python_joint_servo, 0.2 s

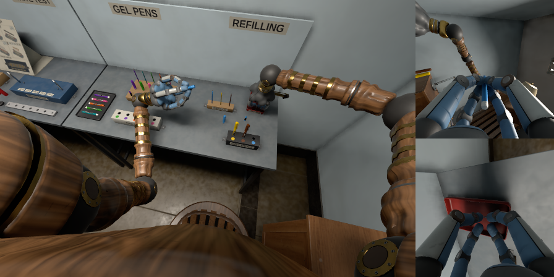R joints 33 79 -106 92 58 -68 -60, 788 -124 37, 34 -4 -94, -59 77 -24, 20, tips 0 -20 179, 19 0 179, 0 20 179, -19 0 179. L joints 33 10 -11 95 127 -102 155, 560 203 292, -2 -87 50, 66 36 66, 7, tips 0 12 178, 13 0 179, 0 -14 179, -13 0 179. Torso joints 366. Camera 101 14 772, 47 10 -88, 22 -98 0
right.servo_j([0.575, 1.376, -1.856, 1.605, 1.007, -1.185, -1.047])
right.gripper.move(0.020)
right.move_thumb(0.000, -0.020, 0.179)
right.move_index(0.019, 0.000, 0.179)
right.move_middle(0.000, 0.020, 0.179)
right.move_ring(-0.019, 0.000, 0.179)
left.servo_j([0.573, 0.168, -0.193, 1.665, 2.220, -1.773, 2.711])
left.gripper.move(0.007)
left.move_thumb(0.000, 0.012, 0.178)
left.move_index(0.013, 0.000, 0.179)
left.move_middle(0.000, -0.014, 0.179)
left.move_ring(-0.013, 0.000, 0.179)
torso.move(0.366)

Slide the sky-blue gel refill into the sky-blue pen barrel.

right.servo_j([0.581, 1.390, -1.843, 1.624, 1.019, -1.202, -1.046])
right.gripper.move(0.018)
right.move_thumb(0.000, -0.019, 0.179)
right.move_index(0.020, 0.000, 0.180)
right.move_middle(0.000, 0.019, 0.179)
right.move_ring(-0.019, 0.001, 0.179)
left.gripper.move(0.000)
left.move_thumb(0.000, 0.006, 0.175)
left.move_index(0.001, -0.001, 0.172)
left.move_middle(0.001, -0.004, 0.173)
left.move_ring(0.000, 0.000, 0.171)
